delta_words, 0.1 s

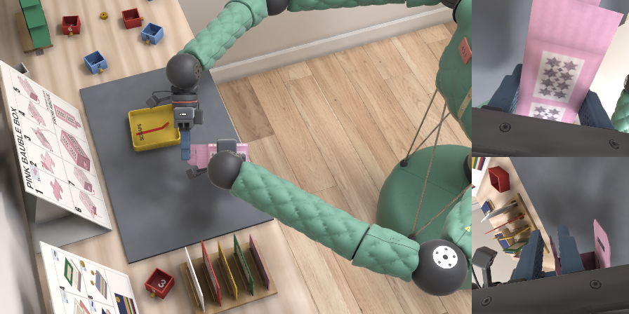R -146 1410 1030, 0 71 -71, -1 71 71, 19. L -42 1438 1046, -1 71 70, -1 -70 71, 56. Base. Camera 1534, -1 81 59, 100 1 0

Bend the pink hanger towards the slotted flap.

R down 2 near 2 tipaway 0 close 19 L right 0 close 8 B500500500
